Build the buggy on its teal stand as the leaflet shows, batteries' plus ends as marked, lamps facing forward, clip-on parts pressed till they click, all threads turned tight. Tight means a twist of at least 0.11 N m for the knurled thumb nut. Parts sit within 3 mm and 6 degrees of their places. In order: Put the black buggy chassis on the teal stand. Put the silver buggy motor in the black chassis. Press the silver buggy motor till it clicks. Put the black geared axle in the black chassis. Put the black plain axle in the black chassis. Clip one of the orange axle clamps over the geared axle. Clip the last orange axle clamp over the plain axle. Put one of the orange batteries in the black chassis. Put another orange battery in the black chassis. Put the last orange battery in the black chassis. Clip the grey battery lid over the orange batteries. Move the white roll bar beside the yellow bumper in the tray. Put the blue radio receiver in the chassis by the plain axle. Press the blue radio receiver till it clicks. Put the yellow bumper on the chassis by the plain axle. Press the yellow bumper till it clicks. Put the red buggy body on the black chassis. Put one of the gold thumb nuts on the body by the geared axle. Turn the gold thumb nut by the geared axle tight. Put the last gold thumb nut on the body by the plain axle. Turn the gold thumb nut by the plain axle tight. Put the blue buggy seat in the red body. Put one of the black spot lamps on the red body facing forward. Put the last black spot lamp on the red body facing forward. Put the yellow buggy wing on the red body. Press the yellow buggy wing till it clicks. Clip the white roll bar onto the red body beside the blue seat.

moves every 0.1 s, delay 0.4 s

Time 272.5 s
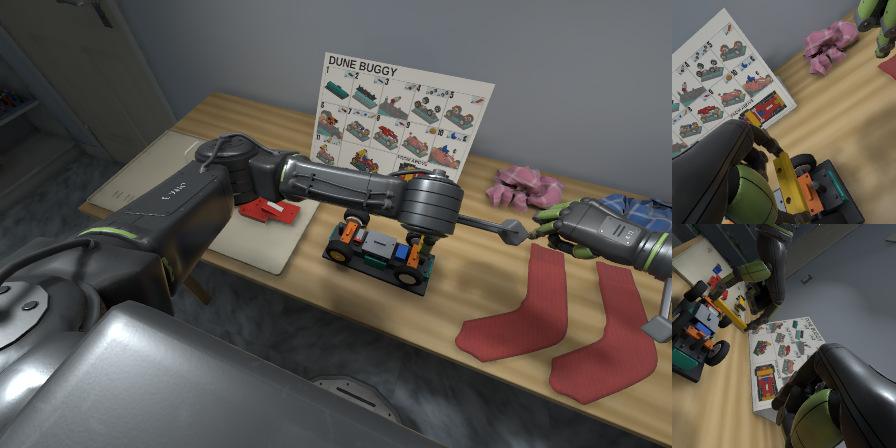C555 R590610320485585550427456552000t521544580i518548624m506543575r490540566l478539560e626578211 L537616325507600496460499408045t515493625i514412625m506455563r490457556l478458551e453579330 E522555

L450513510499500497500e437491481
L450515510498500497500e438489476
L450517510498500496500
L451517510499500496500
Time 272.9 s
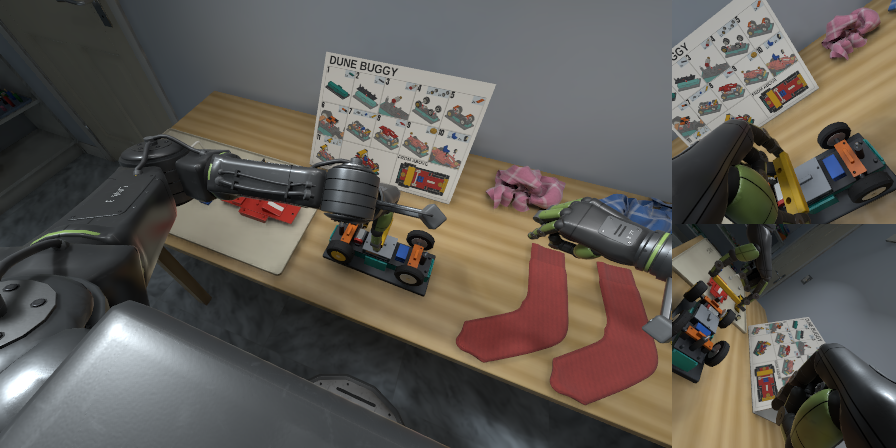C555 R591610320485585550427456552000t521544580i518548624m506543575r490540566l478539560e627578211 L518619329512599494460499408045t515493625i514412625m506455563r490457556l478458551e427579326 E522555

L452518510499500497500
L452519510499500497500
L453520510499500496500
L453521509499500496500
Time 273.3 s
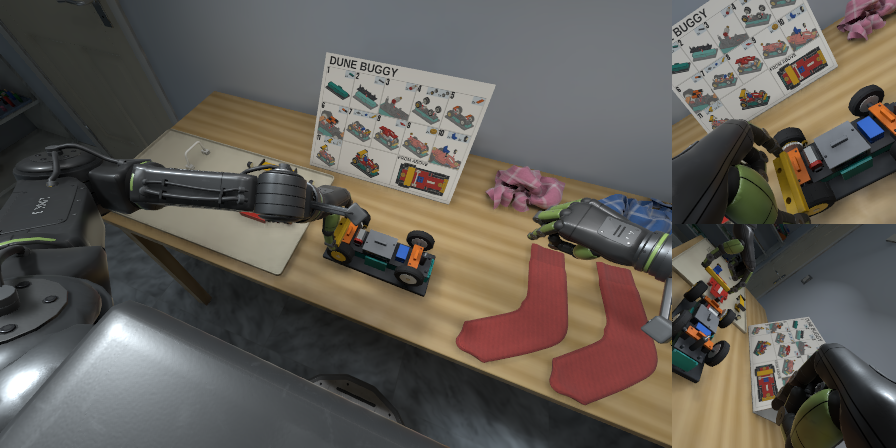C555 R591610320485585550427456552000t521544580i518548624m506543575r490540566l478539560e627578211 L495627334517598491460499408045t515493625i514412625m506455563r490457556l478458551e402573314 E522555

L454522510498500496500
L456521509498500496500
L461519508499500497500
L468517506500500498500
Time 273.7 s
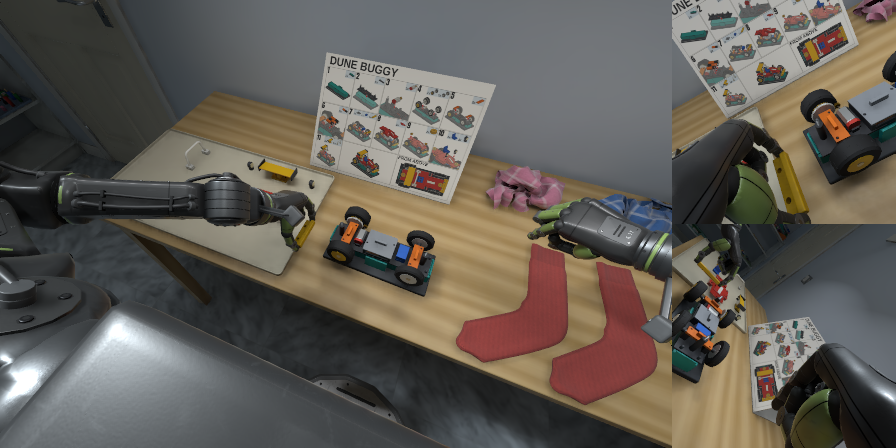C555 R591610320485585550427456552000t521544580i518548624m506543575r490540566l478539560e627578212 L478635338522597490460500408045t515493625i514412625m506455563r490457556l478458551e387564300 E522555

L478516504500500498500
L488514502
L495508500
hold
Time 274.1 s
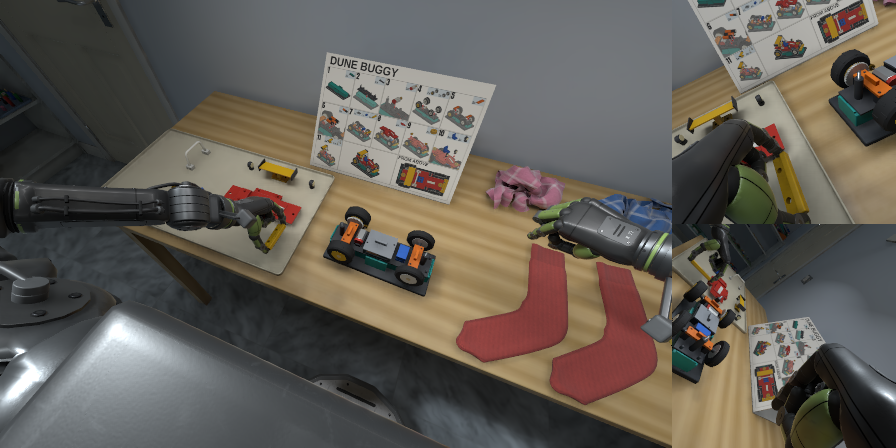C555 R591610320485585550427456552000t521544580i518548624m506543575r490540566l478539560e627578212 L460645342527596488460500408045t515493625i514412625m506455563r490457556l478458551e382558293 E522555

hold
hold
hold
hold
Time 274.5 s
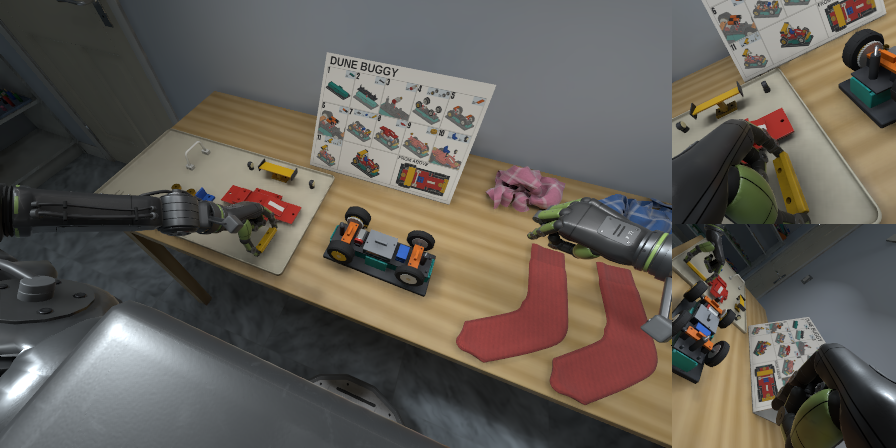C555 R591610320485585550427456552000t521544580i518548624m506543575r490540566l478539560e627578212 L458648343527595488460500408045t515493625i514412625m506455563r490457556l478458551e381559293 E522555

L502499499
hold
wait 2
L500501499501500499500
L500504500
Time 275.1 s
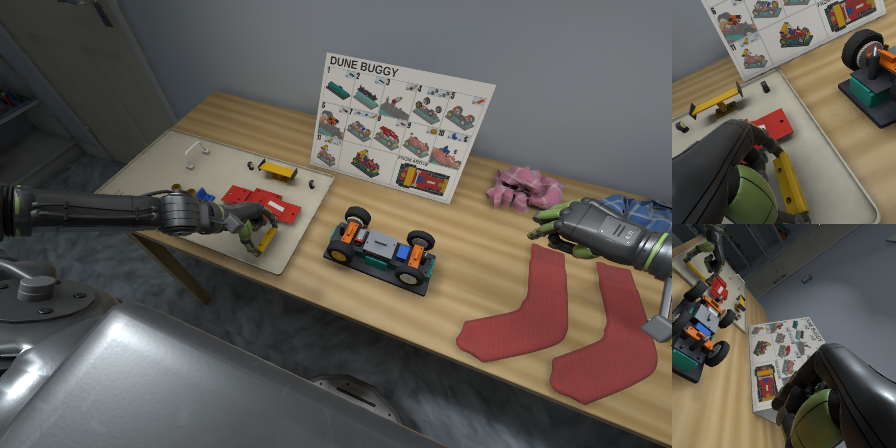C555 R591610320485585550427456552000t521544580i518548624m506543575r490540566l478539560e627578212 L459648343527595488460500408045t515493625i514412625m506455563r490457556l478458551e382559293 E522555

L500506500502501498500
L500505500
L499505499501500499500
L500503499t502486499i501514500
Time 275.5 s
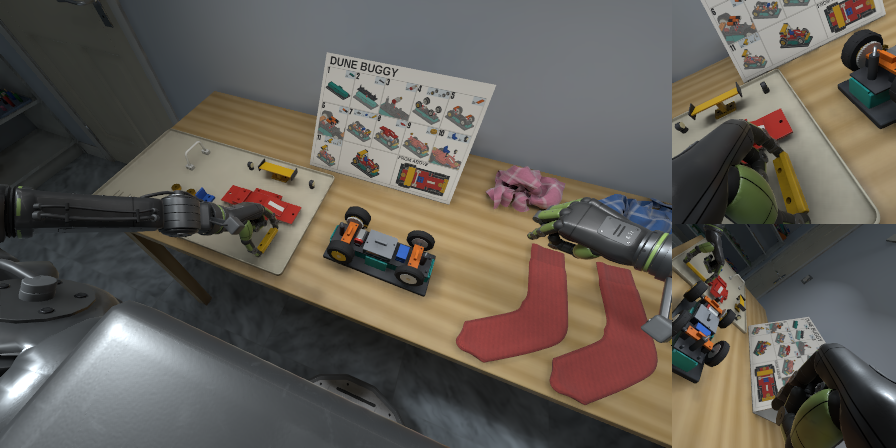C555 R591610320485585550427456552000t521544580i518548624m506543575r490540566l478539560e627578212 L459650343528595489460501408045t515493625i514412625m506455563r490457556l478458551e382560293 E522555

Lt500495500i500505500
L499500499t499501500i500499500
Lt499503500i500497500
Lt499505500i500496500
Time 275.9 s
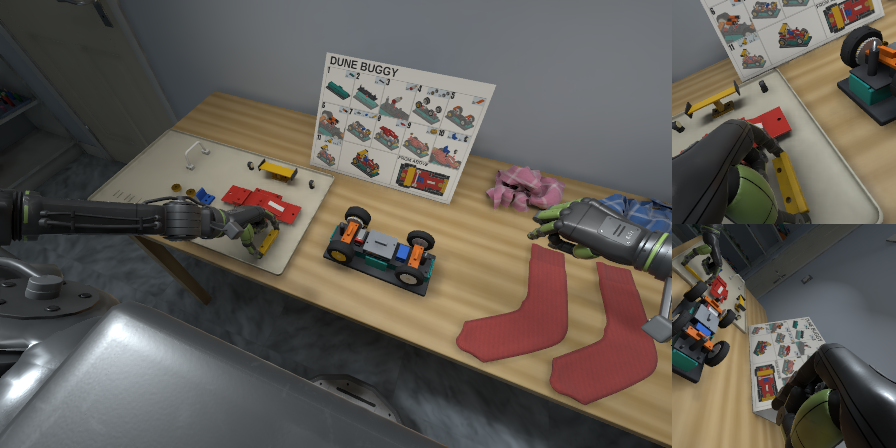C555 R591610320485585550427456552000t521544580i518548624m506543575r490540566l478539560e627578212 L459652343530595490459503409045t515494625i514412625m506455563r490457556l478458551e382561294 E522555

Lt499509500i501493500m500501505r500502504l500502503
Lt499510500m500501506l501503505
Lt499509499i501497500m500500506r500502507l501502506
Lt499506499m500500506r500501505
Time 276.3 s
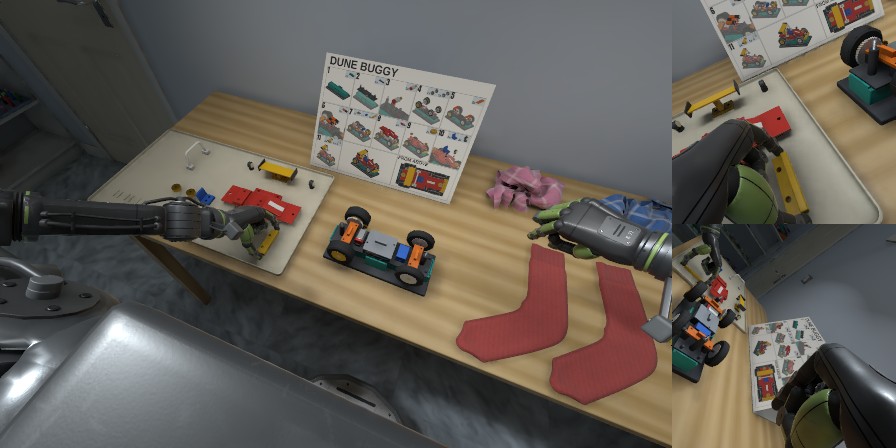C555 R591610320485585550427456552000t521544580i518548624m506543575r490540566l478539560e627578212 L459652343530595490459503409048t516495624i514409625m506455563r490457556l478458551e382561293 E522555

Lt499503499m500500505r500500504l500500504
L500498499m500501504r500500502l500500502
Lt500497500r500500502l500500502
L500497500t501496501m500500501r500500502
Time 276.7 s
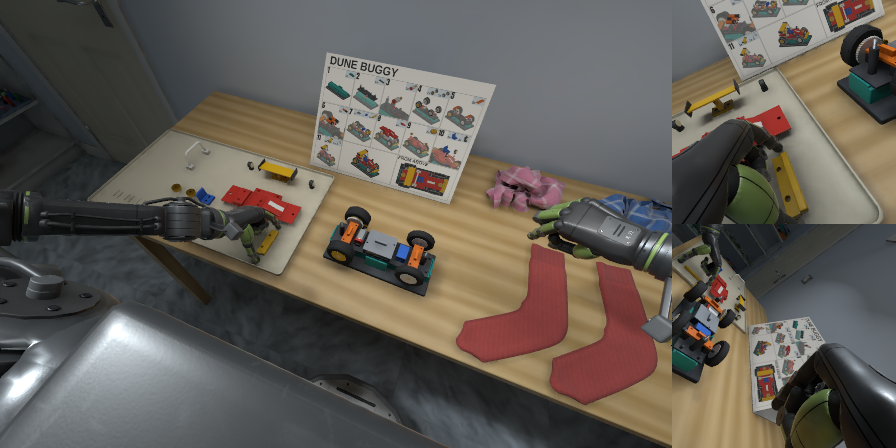C555 R591610320485585550427456552000t521544580i518548624m506543575r490540566l478539560e627578212 L459652343530595490459503409061t515506624i515403625m506456570r490460562l479460557e382561293 E522555

L500496500
L500495499500500501500
L502495498502500506500t500499500
L503495498504500511500
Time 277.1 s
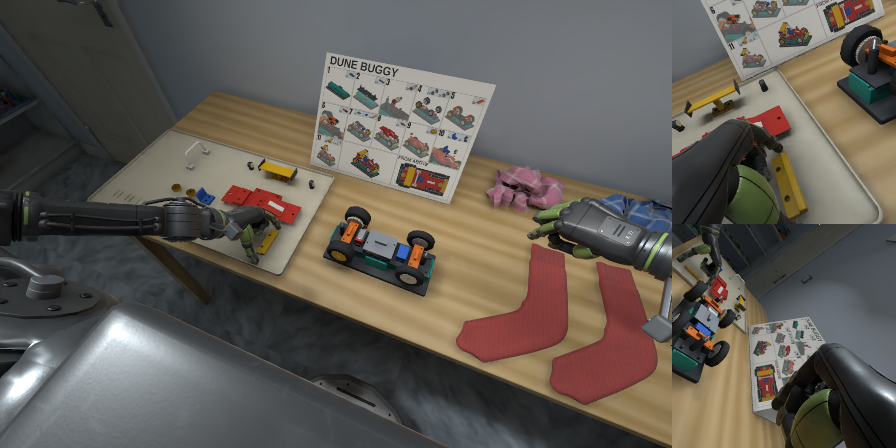C555 R591610320485585550427456552000t521544580i518548624m506543575r490540566l478539560e627578212 L459651343530595490459503409060t515505624i515404625m506457574r490460565l478460559e382561293 E522555

L504496498506500514500
L504496498506499514500
L504496498505499514500
L503497498505500514500
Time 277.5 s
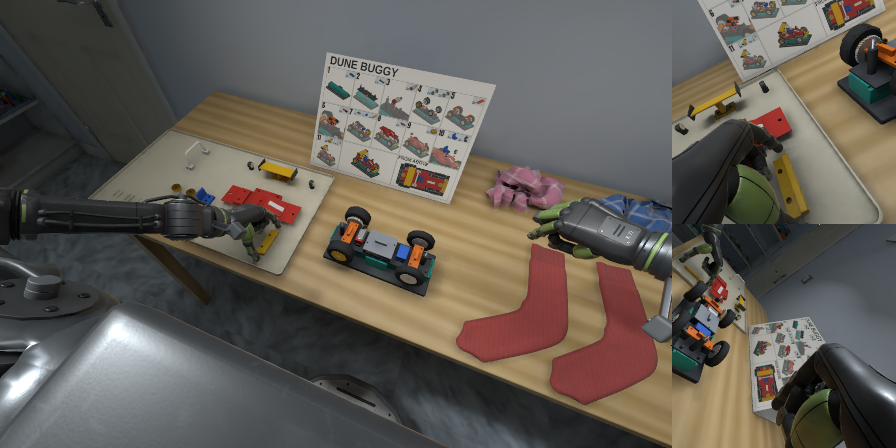C555 R591610320485585550427456552000t521544580i518548624m506543575r490540566l478539560e627578212 L459650343522597493459502409058t515503624i515404625m506456574r490459566l478460559e382561294 E522555

L504497498505500514500e510510512
L504497498505499514500
L504497498505499515500
L503498498505500514500
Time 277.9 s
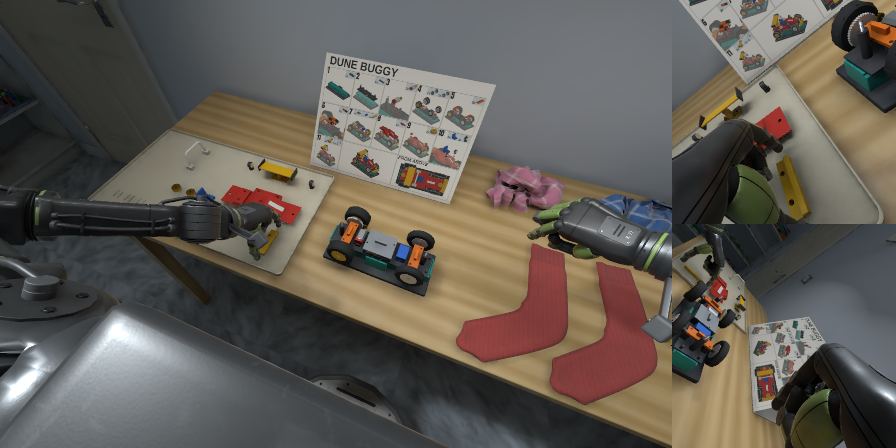C555 R591610320485585550427456552000t521544580i518548624m506543575r490540566l478539560e627578212 L460649343501600501459501409058t515503624i515404625m506456574r490459566l478460559e385565297 E522555

L502498499504500508500
L500499499501500503500
hold
L499499499500500500500
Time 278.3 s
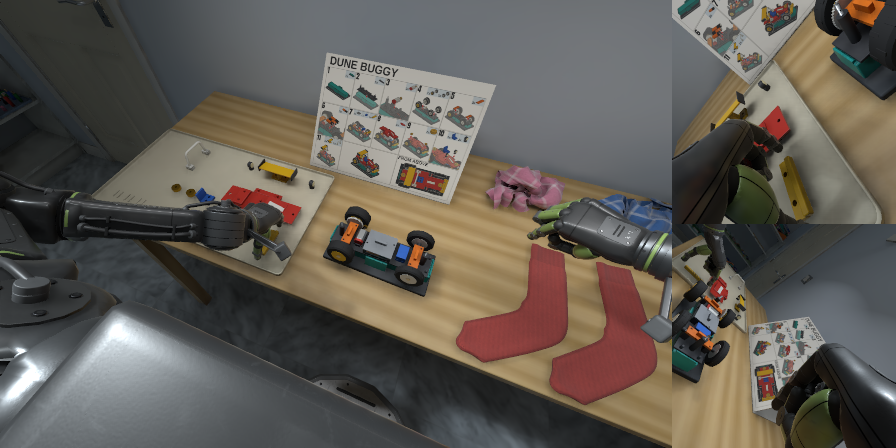C555 R591610320485585550427456552000t521544580i518548624m506543575r490540566l478539560e627578212 L461648343480598508460500408058t515503624i515404625m506456574r490459566l478460559e390571302 E522555

L500499499
hold
L499500500
L498501501
L499504501
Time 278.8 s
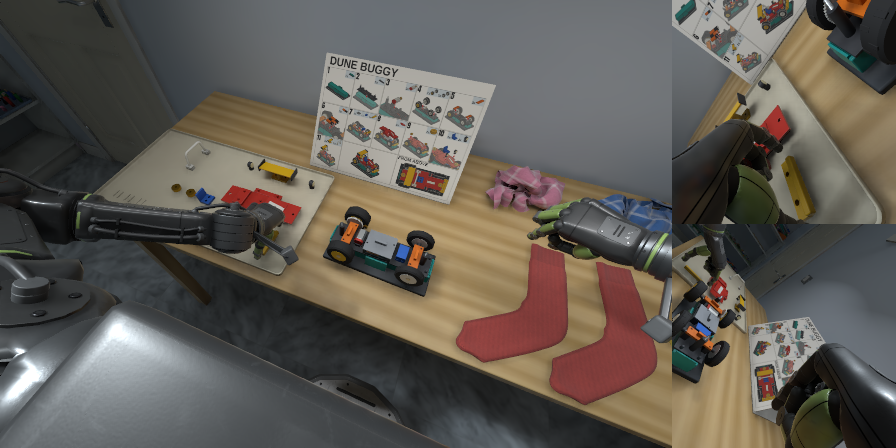C555 R591610320485585550427456552000t521544580i518548624m506543575r490540566l478539560e627578212 L461648343478597509460499408058t515503624i515404625m506456574r490459566l478460559e390571303 E522555

L499506500
L500508499
L499507499501500500500
L500504499
L500501499
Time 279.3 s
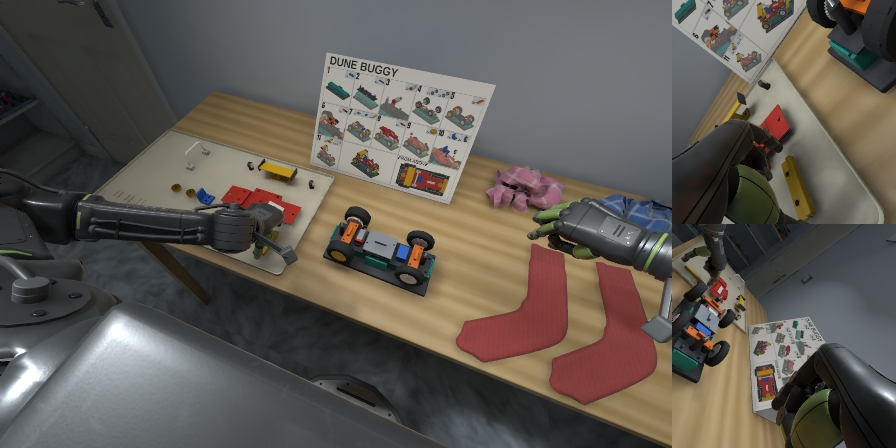C555 R591610320485585550427456552000t521544580i518548624m506543575r490540566l478539560e627578212 L460649343478597509460499408058t515503624i515404625m506456574r490459566l478460559e391572303 E522555

hold
Lt500495500i500506500
hold
Lt500495500i500506500
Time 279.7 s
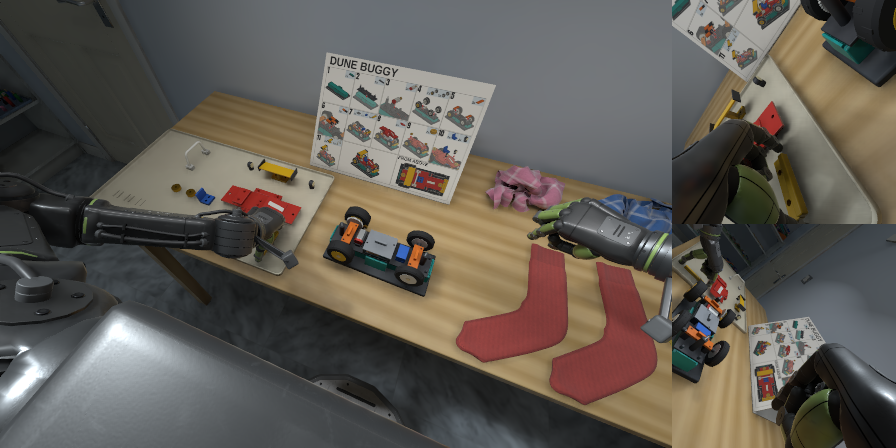C555 R591610320485585550427456552000t521544580i518548624m506543575r490540566l478539560e627578212 L460652343478597510460500408058t515503624i515404625m506456574r490459566l478460559e391573303 E522555

Lt500495500i500506500
Lt500495500i500506500
Lt500495500i500506500
Lt500499500i500502500
Lt501492501i501508501m500500499r500500499
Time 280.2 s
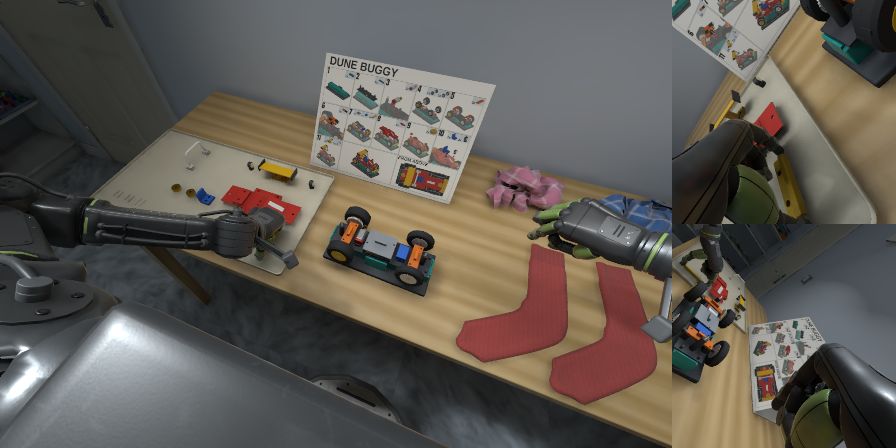C555 R591610320485585550427456552000t521544580i518548624m506543575r490540566l478539560e627578212 L460652343478597510460500408050t515498624i515410625m506456574r490459566l478460559e391573303 E522555

Lt501485500i501515500m500500497r500500497l501500498
Lt501481499i501519499
Li501519499m500500497r500500497l501500497
L499497499t501482499m500500497r500500497
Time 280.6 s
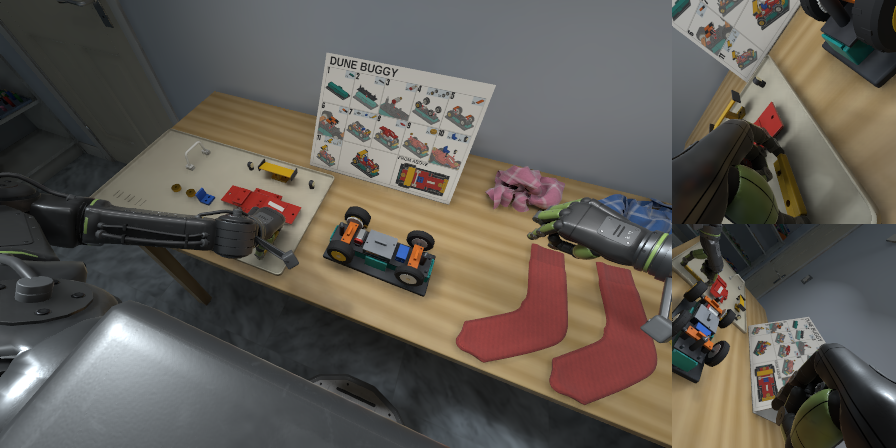C555 R591610320485585550427456552000t521544580i518548624m506543575r490540566l478539560e627578212 L460652343478597510460500408046t515496624i515412625m506456574r490459565l478460559e391573303 E522555

L499493499m500500497l500500498
L500488500m500500497r500500497l500500498
L500484500
L500479499m500500497r500500497l500499498
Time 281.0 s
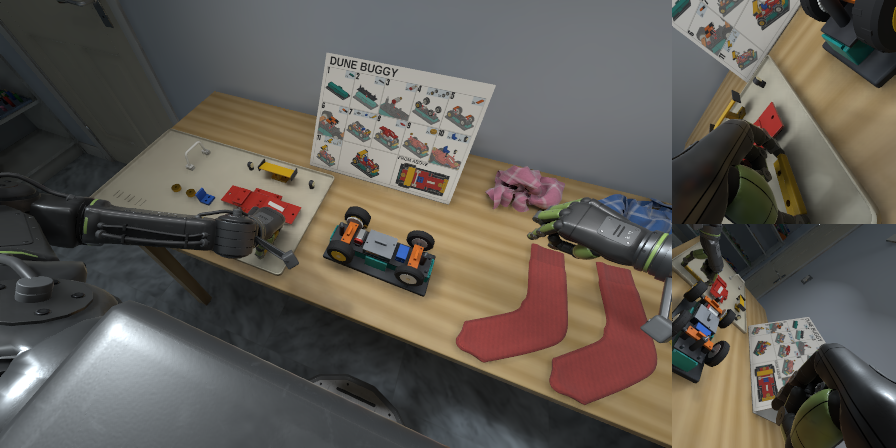C555 R591610320485585550427456552000t521544580i518548624m506543575r490540566l478539560e627578212 L460651343478597510460500408045t515495624i515413625m506456569r490460562l479460556e391573303 E522555

L500476499
L500484499m500500497r500499498l500499498
hold
L500499500
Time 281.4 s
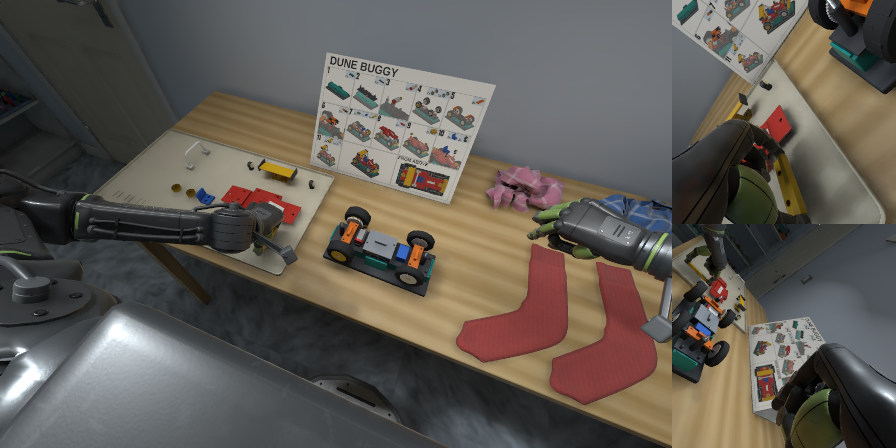C555 R591610320485585550427456552000t521544580i518548624m506543575r490540566l478539560e627578212 L460644343478597510460500408045t515495624i515413625m506456566r490460559l479460554e390570302 E522555

L500499500m500499498r499499499l500499498
hold
hold
L512490497t500482499r500499499
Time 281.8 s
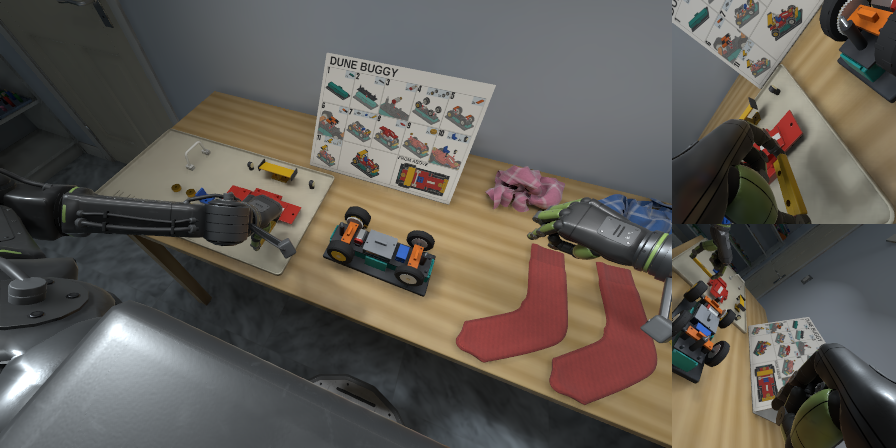C555 R591610320485585550427456552000t521544580i518548624m506543575r490540566l478539560e627578212 L460642343478597510460500408045t515495624i515413625m506456564r491459557l478459552e389569302 E522555

L526482494
L539480491e528515525
L547482489499499501500e538521531
L551482488e547525531
L552484487e552523529
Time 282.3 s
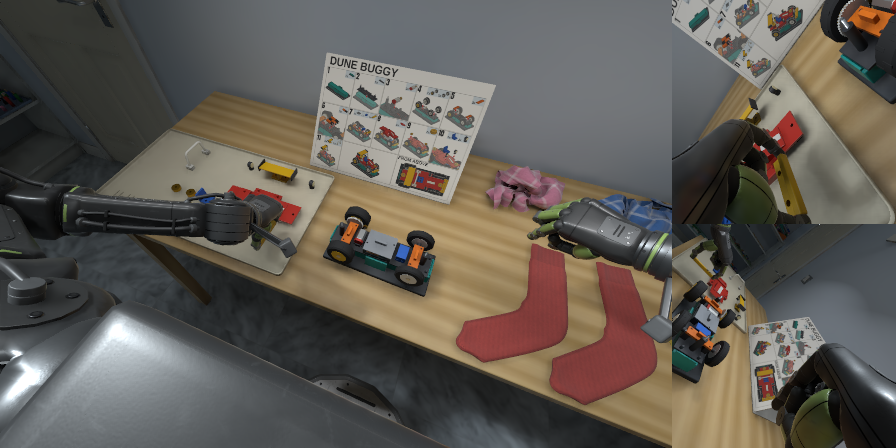C555 R591610320485585550427456552000t521544580i518548624m506543575r490540566l478539560e627578212 L466638342478597510460500408045t515495624i515413625m506455562r490458556l478458551e392571305 E522555

L552486488
L552487488500500501500
L552488487
L553488487e562509514
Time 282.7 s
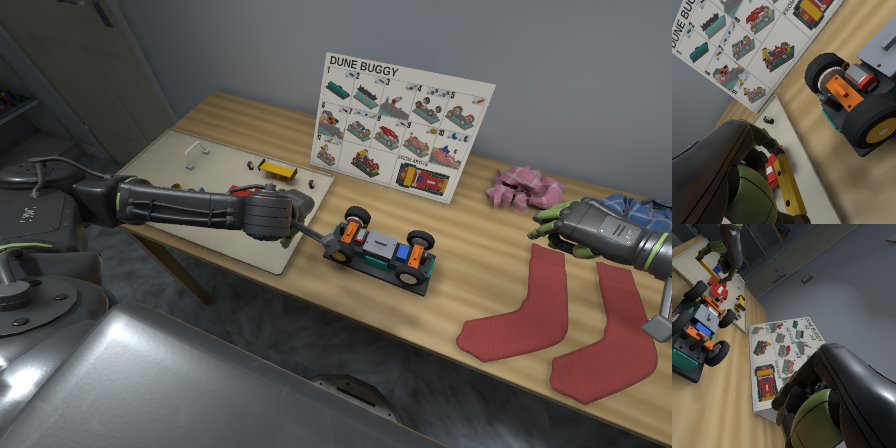C555 R591610320485585550427456552000t521544580i518548624m506543575r490540566l478539560e627578212 L484631338477597509461499408045t514495624i515413625m506455562r490457556l478458551e410580317 E522555

L553490488e562505509
L553491488500500500500e561503504
L553492487499500500500e560501499
L553493487e558497496
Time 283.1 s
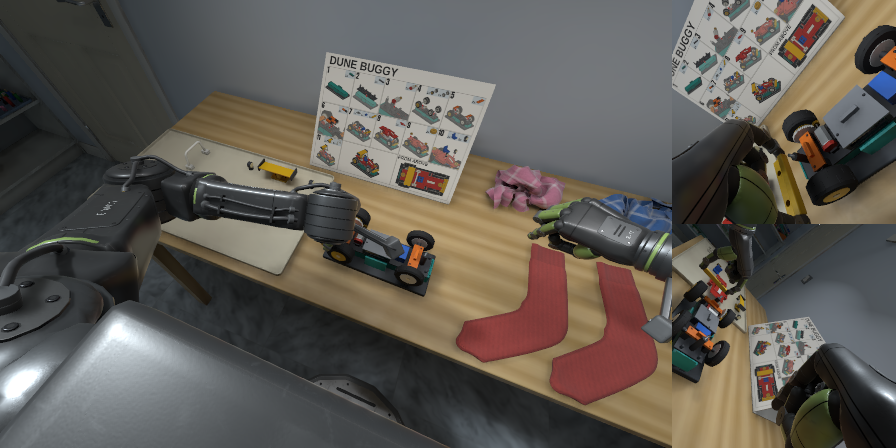C555 R591610320485585550427456552000t521544580i518548624m506543575r490540566l478539560e627578211 L509626332476597509461498408045t514495624i515413625m506455562r490457556l478458551e436586325 E522555

L553496488e556486497
L552499488500501500500e554477497
L545503490e546482493
L537508492500500500500e536494488
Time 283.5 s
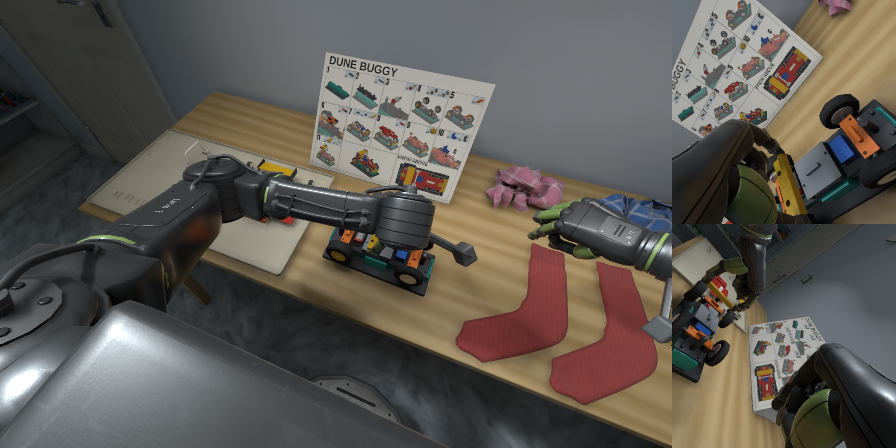C555 R591610320485585550427456552000t521544580i518548624m506543575r490540566l478539560e626578211 L529623327475597508461497408045t514495624i515413625m506455562r490457556l478458551e462587325 E522555

L522514495
L509517497
L501512499
hold
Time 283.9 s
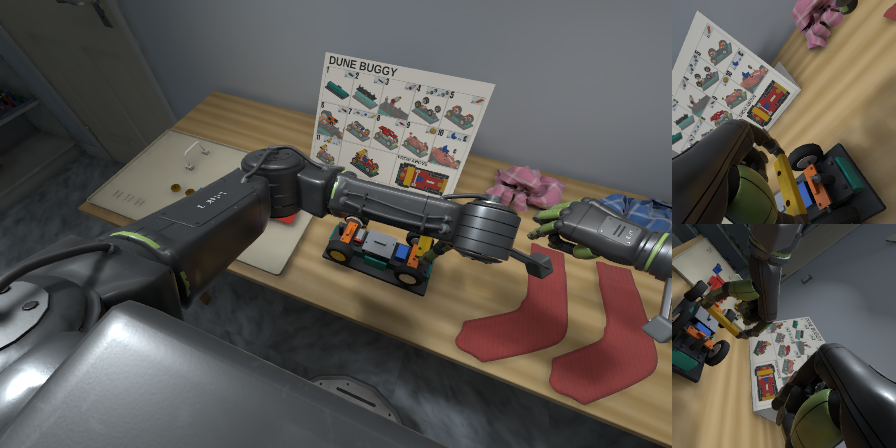C555 R590610320485585550427456552000t521544580i518548624m506543575r490540566l478539560e626578212 L550623323474596508460497408045t514495624i515413625m506455562r490457556l478458551e481580322 E522555

hold
hold
hold
hold
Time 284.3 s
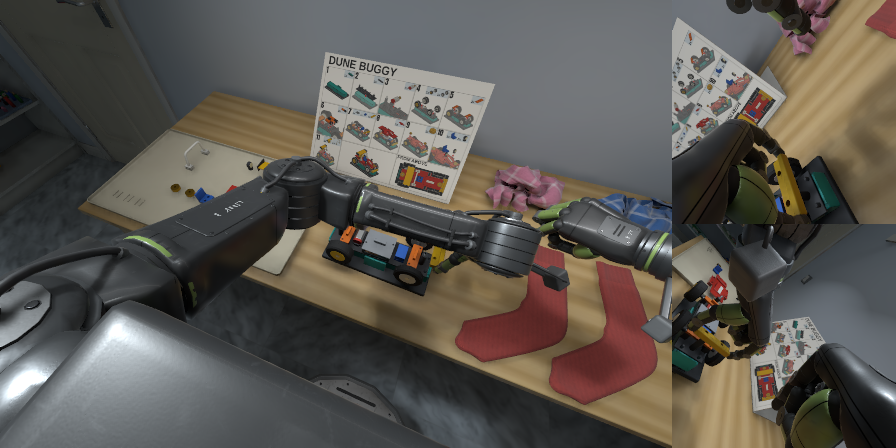C555 R590610320485585550427456552000t521544580i518548624m506543575r490540566l478539560e626578212 L555629322474596508461497408045t514495624i515413625m506455562r490457556l478458551e484582320 E522555

L497499499
hold
hold
L498499500
hold
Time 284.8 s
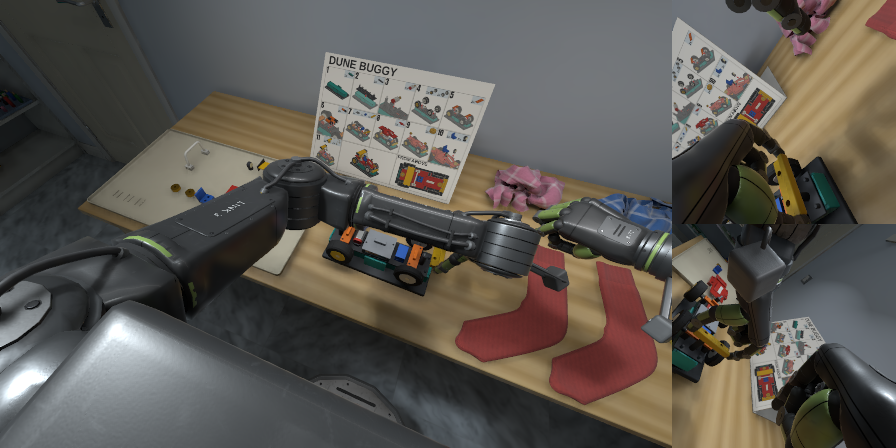C555 R590610320485585550427456552000t521544580i518548624m506543575r490540566l478539560e626578212 L555629322474596508461497408045t514495624i515413625m506455562r490457556l478458551e483582320 E522555

hold
L498499499500499500500
L497500499501498501500
L498507499
L498514499
L498517499
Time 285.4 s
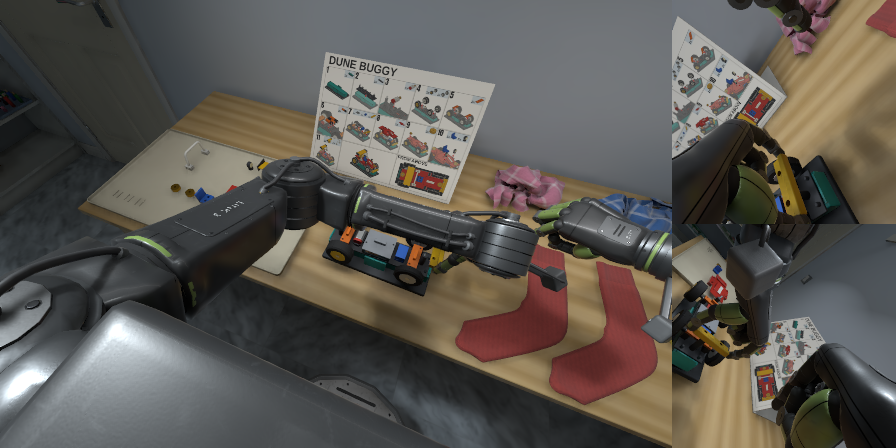C555 R590610320485585550427456552000t521544580i518548624m506543575r490540566l478539560e626578212 L554629322474596508461497408045t514495624i515413625m506455562r490457556l478458551e483582320 E522555

L498517499
L499514499
L499510499
hold
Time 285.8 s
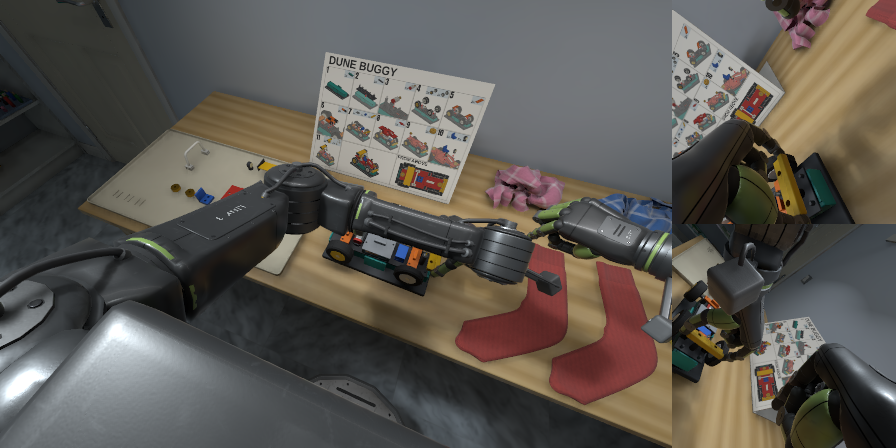C555 R590610320485585550427456552000t521544580i518548624m506543575r490540566l478539560e626578212 L554635322473596508462497407045t514495624i515413625m506455562r490457556l478458551e483585319 E522555

L499500500
hold
hold
L497499500499500495500
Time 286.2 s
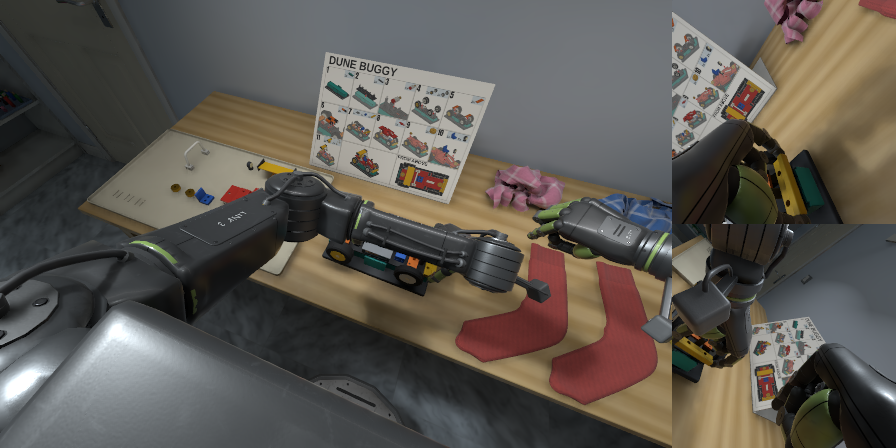C555 R590610320485585550427456552000t521544580i518548624m506543575r490540566l478539560e626578212 L554639322473596508462497407045t514495624i515413625m506455562r490457556l478458551e483587318 E522555

L496499500498501490500e483502507
L494500501497501488500
L495500501497501488500
L496502500498501493500
L498503500499501498500
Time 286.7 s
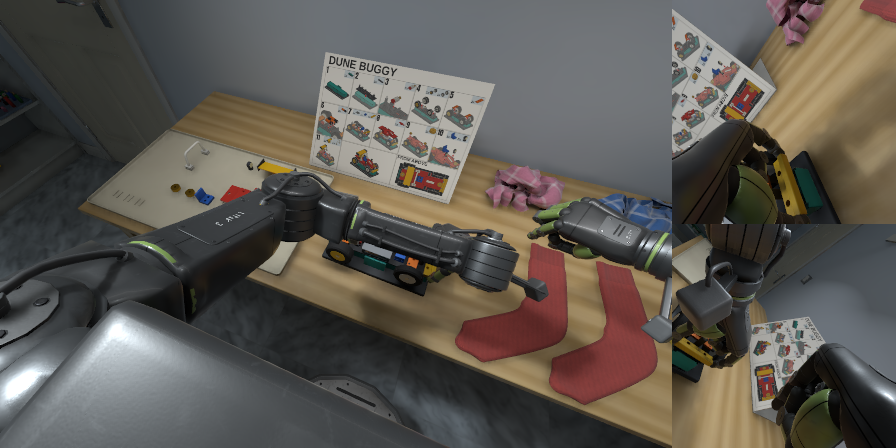C555 R590610320485585550427456552000t521544580i518548624m506543575r490540566l478539560e626578212 L554639322482598506461499408045t514495624i515413625m506455562r490457556l478458551e479588319 E522555

L499505500
L498506500
hold
L498501500
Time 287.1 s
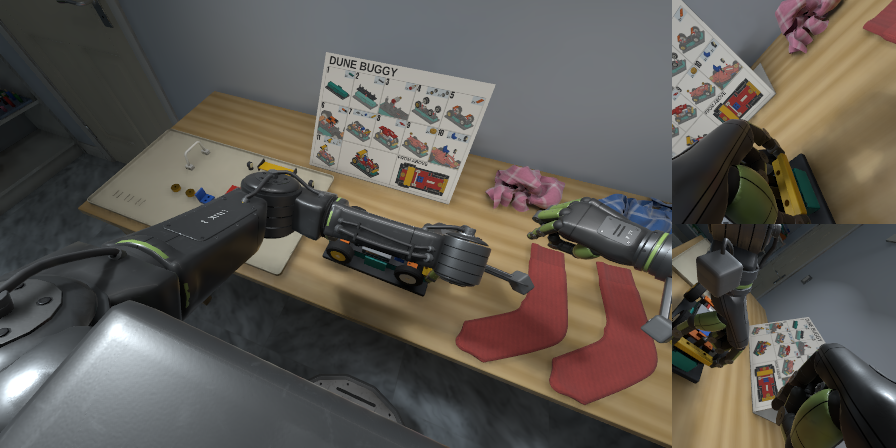C555 R590610320485585550427456552000t521544580i518548624m506543575r490540566l478539560e626578212 L554640322491600504460500408045t514495624i515413625m506455562r490457556l478458551e473589321 E522555

hold
hold
L500498499
L501495498
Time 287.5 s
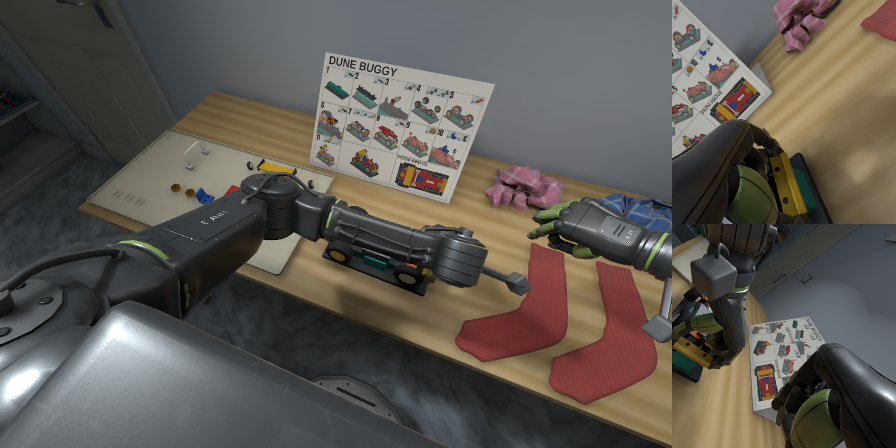C555 R590610320485585550427456552000t521544580i518548624m506543575r490540566l478539560e626578212 L553641322491599504460500408045t514495624i515413625m506455562r490457556l478458551e473590321 E522555

L502487498
L502479498500500499500
L499471499
L493467501499500498500e494487509
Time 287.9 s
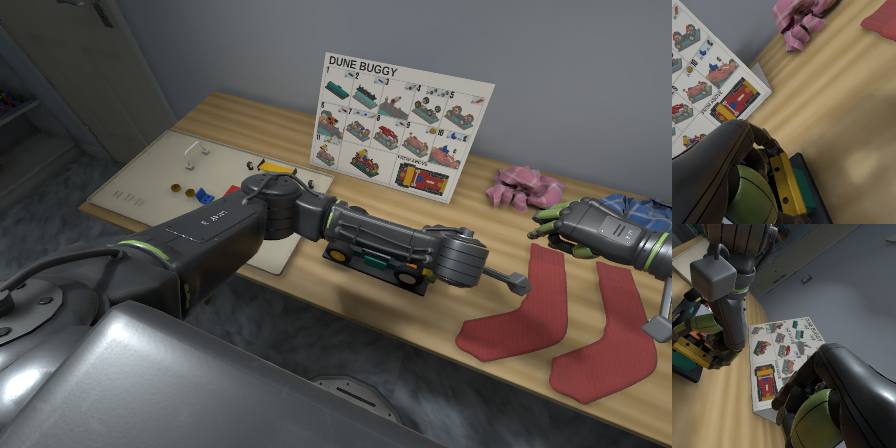C555 R590610320485585550427456552000t521544580i518548624m506543575r490540566l478539560e626578212 L554641322490599504460500408045t514495624i515413625m506455562r490457556l478458551e474590321 E522555

L475470505497500495500e472489514
L456477510496499492500e449494515
L445485512496499491500e435498511
L443491512496500492500e430499504
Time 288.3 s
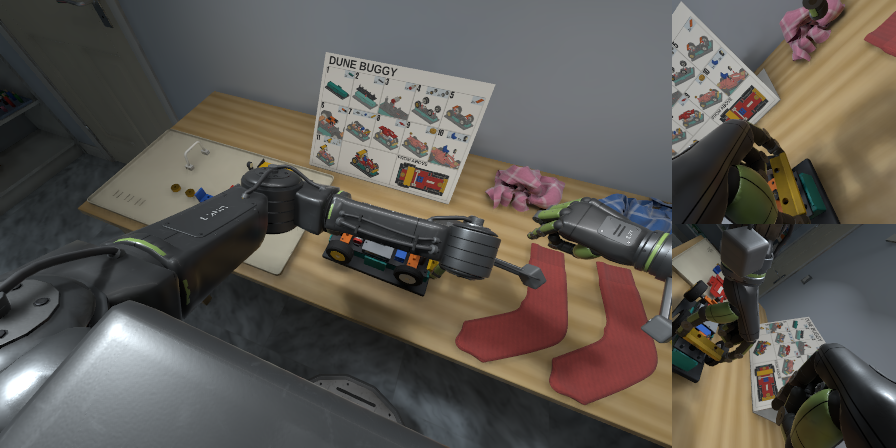C555 R590610320485585550427456552000t521544580i518548624m506543575r490540566l478539560e626578212 L553630322492600503460500408045t514495624i515413625m506455562r490457556l478458551e473586323 E522555

L444496511496500492500t502481500e427497497
L444498511496500492500e425492490
L444501512496500492500e423489482
L444503512496500492500e424484475
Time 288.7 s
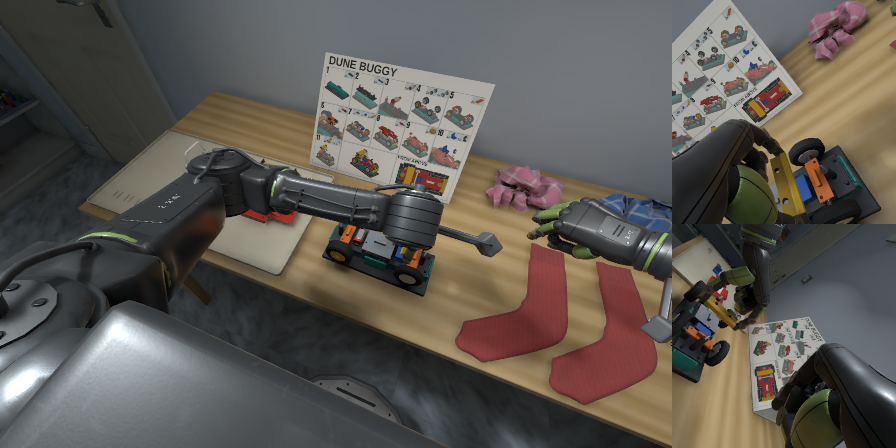C555 R590610320485585550427456552000t521544580i518548624m506543575r490540566l478539560e627578211 L530623327506600497461499408045t514495624i515413625m506455562r490457556l478458551e447584327 E522555

L443505512496500492500e427478468
L443506512496500491500e433472462
L444508512496500491500
L445510512496500492500
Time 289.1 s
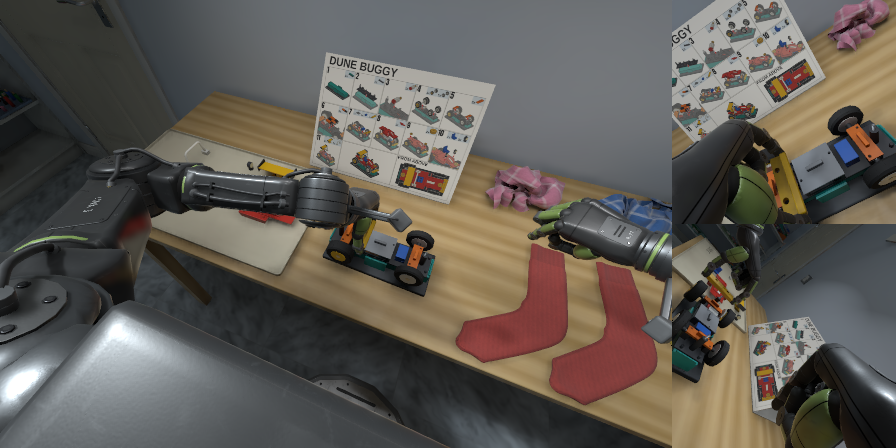C555 R591610320485585550427456552000t521544580i518548624m506543575r490540566l478539560e627578211 L508624332518598491460499408045t515495625i515413625m506455562r490457556l478458551e415580320 E522555

L446513512495500492500
L447516512495500491500
L451519511496499491500
L456520509497500492500t500482499
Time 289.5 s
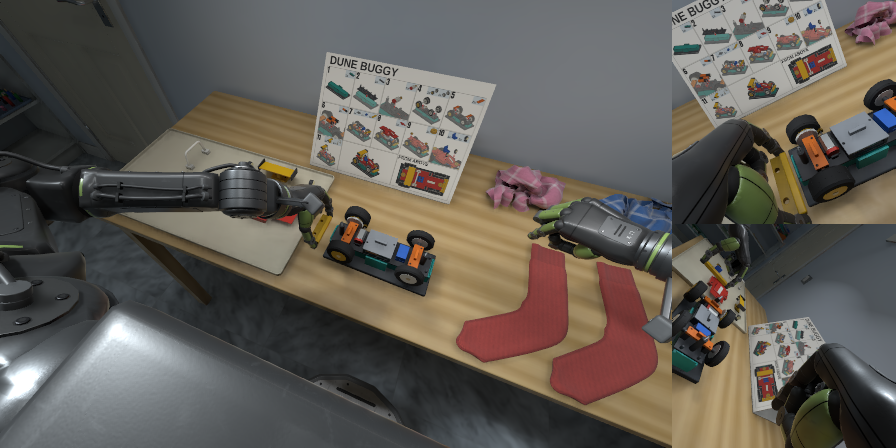C555 R591610320485585550427456552000t521544580i518548624m506543575r490540566l478539560e627578212 L487627337528595486460498408045t515495625i515413625m506455562r490457556l478458551e390567303 E522555

L467519507498500494500
L479517505499499495500
L486516502499500496500
L488516502499500497500
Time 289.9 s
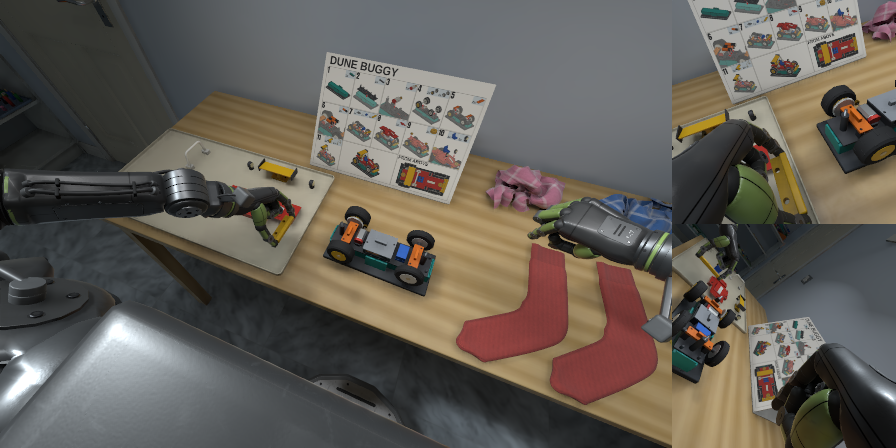C555 R591610321485585550427456552000t521544580i518548624m506543575r490540566l478539560e627578212 L467636341540589480460497408045t515495625i515413625m506455562r490457556l478458551e381556292 E522555

L491517502499500498500
L495519501499500498500
L498513499
L499505499
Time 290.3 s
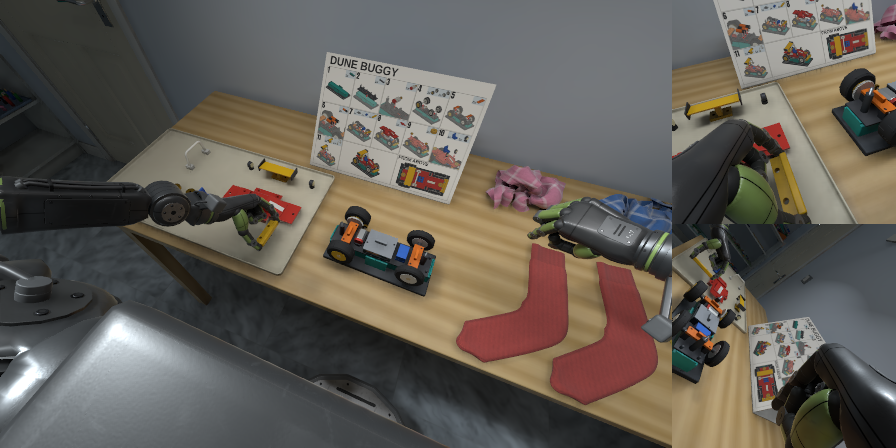C555 R591610320485585550427456552000t521544580i518548624m506543575r490540566l478539560e627578212 L459643343546586478461498408045t515495625i515413625m506455562r490457556l478458551e380557292 E522555

hold
hold
hold
hold
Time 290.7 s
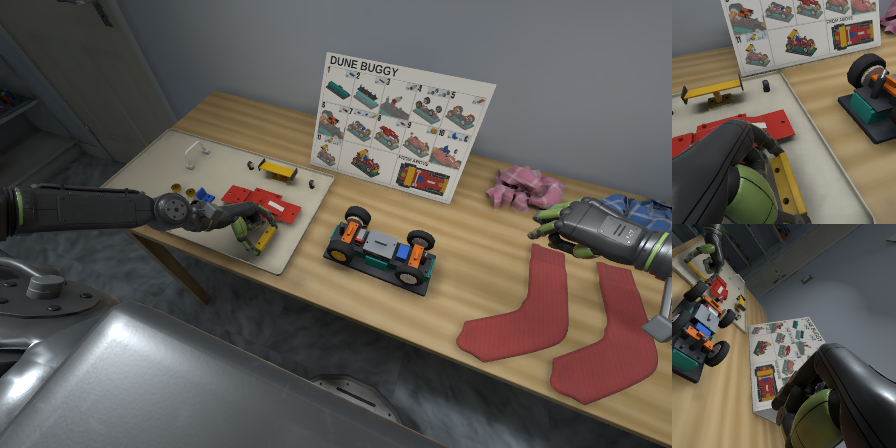C555 R591610320485585550427456552000t521544580i518548624m506543575r490540566l478539560e627578212 L458649344547585478461497408045t515495625i515413625m506455562r490457556l478458551e382560293 E522555

hold
L501499498
hold
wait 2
L501501499501500500500
